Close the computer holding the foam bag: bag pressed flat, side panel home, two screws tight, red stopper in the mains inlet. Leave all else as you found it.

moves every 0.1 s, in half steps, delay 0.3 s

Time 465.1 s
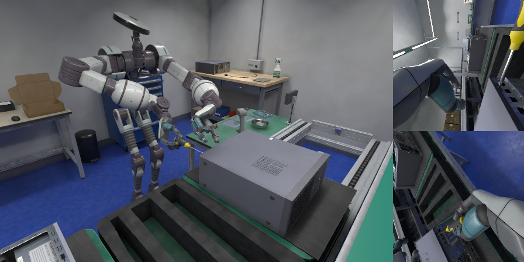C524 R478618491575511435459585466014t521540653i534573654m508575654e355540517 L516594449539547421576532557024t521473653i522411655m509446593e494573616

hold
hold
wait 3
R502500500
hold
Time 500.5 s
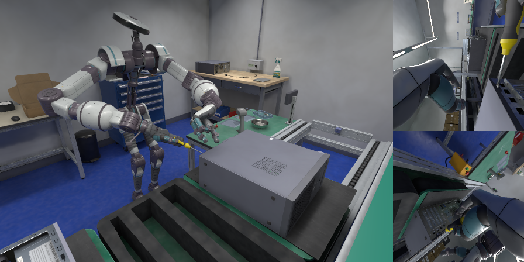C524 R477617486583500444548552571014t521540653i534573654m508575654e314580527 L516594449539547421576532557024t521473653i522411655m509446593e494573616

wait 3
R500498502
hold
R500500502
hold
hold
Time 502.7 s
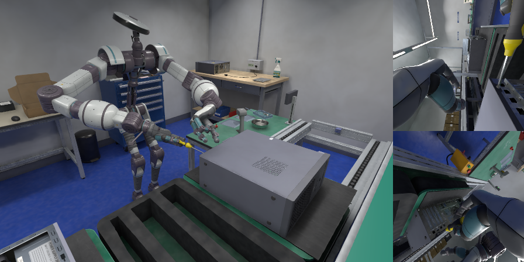C524 R479618488579497439553552567014t521540653i534573654m508575654e316573525 L516594449539547421576532557024t521473653i522411655m509446593e494573616

R503506503498508499500e496576526
R504502501497506497500e500560523
R502504501498506499500
hold
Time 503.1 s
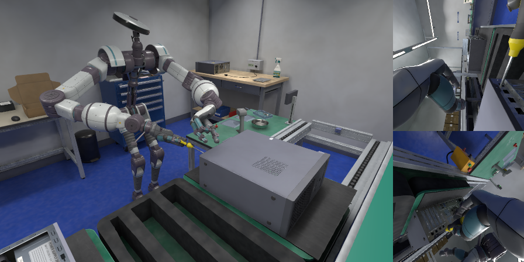C524 R481619490577495436556552564014t521540653i534573654m508575654e316586529 L516594449539547421576532557024t521473653i522411655m509446593e494573616

hold
R500498500500500498500
hold
R500500500
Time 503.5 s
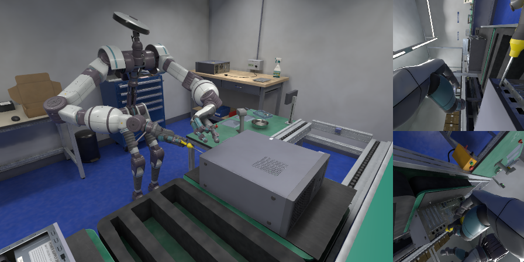C524 R481619490575494434558553562014t521540653i534573654m508575654e316592531 L516594449539547421576532557024t521473653i522411655m509446593e494573616

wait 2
R495500503
R490500509
R485500514
R484500517
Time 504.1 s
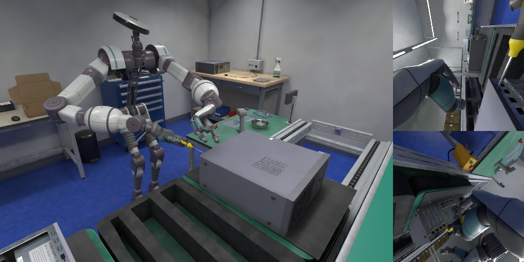C524 R481619490575493435559552562014t521540653i534573654m508575654e315592531 L516594449539547421576532557024t521473653i522411655m509446593e494573616

R483510521
R485520522500500502500 L498500500500502498500
R484530525501500504500 L488504509498508492500e516506512
R482532527501498504500 L476510519497516482500e529510524
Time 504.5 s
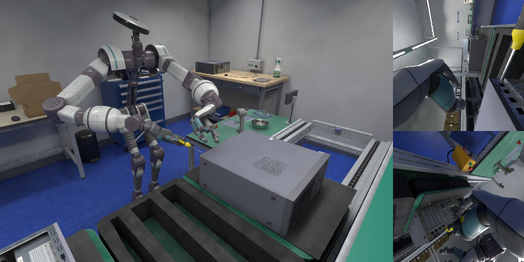C524 R477620494575493435559552562014t521540653i534573654m508575654e312594534 L516594449539547421576532556024t521473653i522411655m509446593e494573616

R483534529504498507500 L466518529499526473500
R484530525507496511500 L455522534500532467500
R490526517510494514500 L451530535499536463500
R495520503511494518500 L451536533498540459500
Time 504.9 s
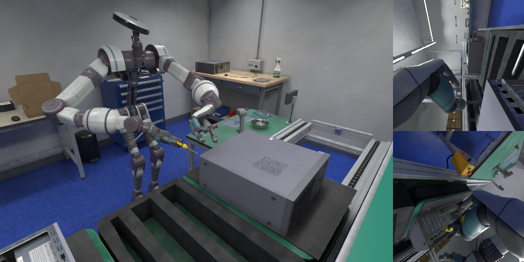C524 R474627499576497435556553563014t521540653i534573654m508575654e308596536 L511596452536542417585522548024t521473653i522411655m509446593e498575620

R504516493516492521500e523440467 L454544528498542459500
R510510483519492524500t503520494e532454471 L459552525498542459500
R517504477519490526500e541470475 L466554521498540461500
R521500476517490525500e546482478 L471554516499534465500
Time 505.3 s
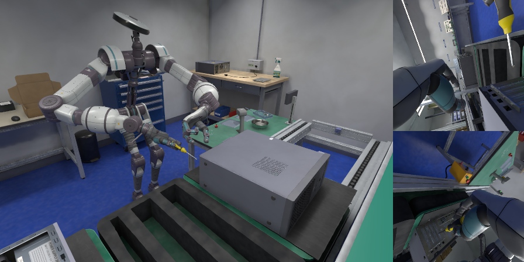C524 R472632502578509438548554569014t521540653i534573654m508575654e310587531 L502601458524533409597500526024t521473653i522411655m509446593e501581624

R519496477513492519500 L478540510499526473500
R514496484510494514500 L485528506501518481500
R509496487507496511500t502517494i498490496m500493497 L491516504501512487500
R508498490506496507500t501515496i498491497m500494498 L491512504502508491500
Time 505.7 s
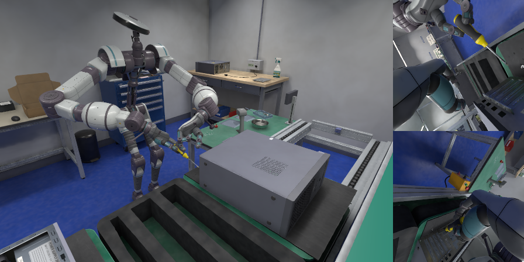C524 R476633498579530446534552578014t522540653i534574654m508575654e318582527 L494612462508527404596473500024t521473653i522411655m509446593e499583623

Rt501513496i498492497m501495498 L497510503501504496500
hold
hold
hold
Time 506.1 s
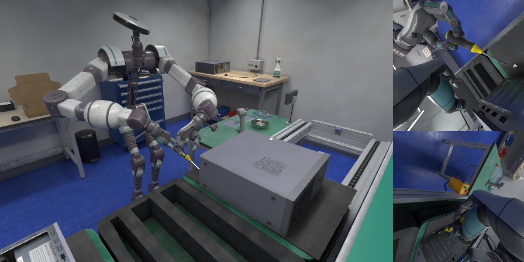C524 R477633495578538451528550582015t522540653i534574654m508576654e322582526 L492616463502527404593465492024t521473653i522411655m509446593e498583622

hold
R500500500500500502500
hold
hold
hold
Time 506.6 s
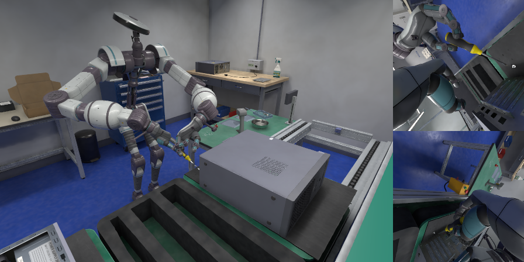C524 R477633495578538451528550582015t522540653i534574654m509576654e322582526 L492616463502527404593465492024t521473653i522411655m509446593e497583622

R498504499
R497510497
R499514494
R500514492
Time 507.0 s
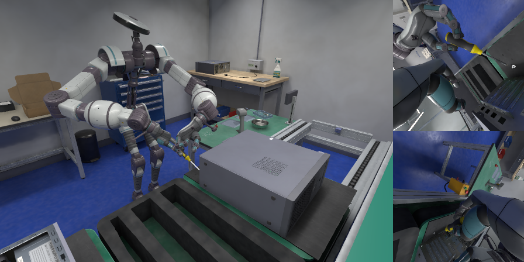C524 R477634495578538451527550582015t522540653i534574654m509576654e322582526 L492616463502527404593465492024t521473653i522411655m509446593e497583622

R502512491t501514496i498491497m500494498
R503508495t502517495i498490497m500493497
R503504497t502519494i498489496m500492497
Rt502520493
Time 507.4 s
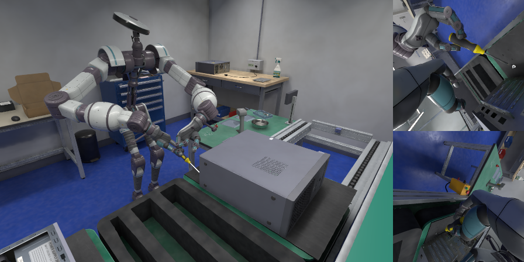C524 R477637493578538451527550582015t522540653i534574654m509576654e323584526 L492616463502527404593465492024t521473653i522411655m509446593e497583622

R500500500m500491497
hold
hold
hold
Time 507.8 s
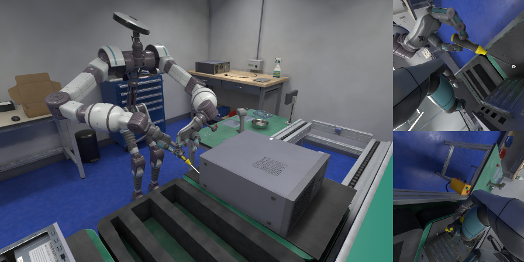C524 R478637493578538451527550582014t522540653i534574654m509576654e323584526 L492616463502527404593465492024t521473653i522411655m509446593e497583622

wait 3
R502500500
R504502499
hold
R504502499
R502500500
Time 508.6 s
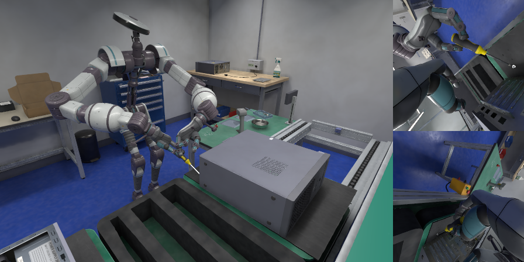C524 R478637493578538451527550582014t522540653i534574654m509576654e324584526 L492616463502527404593465492024t521473653i522411655m509446593e497583622

hold
hold
hold
hold
hold
